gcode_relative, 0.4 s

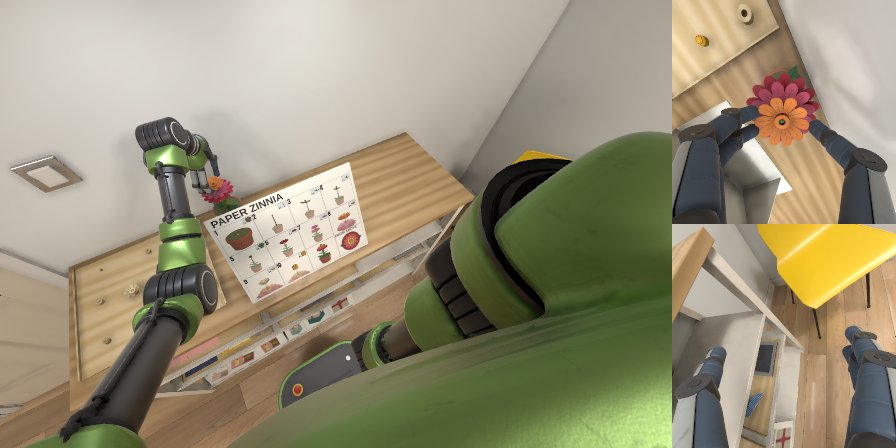R 201 -598 800, 37 -68 -63, -92 -20 -33, 126, tips 0 -75 146, 12 74 147, -12 74 147. L 740 44 1056, 1 2 -100, 85 -53 0, 54, tips 0 36 146, 12 -35 147, -12 -35 147. Base. Camera 94 -34 1659, 46 -25 -85, -48 -88 0

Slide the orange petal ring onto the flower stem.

T2 G91 G1 X0.5 Y-0.2 Z-7.7 A0.0 B0.0 C0.0 S51.4
